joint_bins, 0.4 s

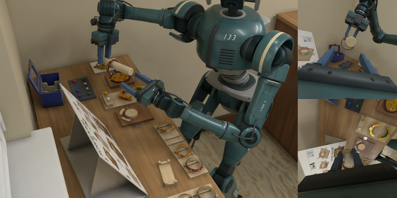R joints 92 61 -66 107 -89 105 -53, 455 -294 273, 21 4 -98, -97 -14 -21, 29. L joints 31 8 -45 100 -80 30 -60, 435 -156 231, 16 -96 21, -99 -16 1, 78. Torso joints 339. Base. Camera 1187 724 1007, -56 -58 -60, -72 70 -1

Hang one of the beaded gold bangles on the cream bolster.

128 128 128 128 128 128 128 1 158 170 105 157 65 143 229 181 128 128 128 128
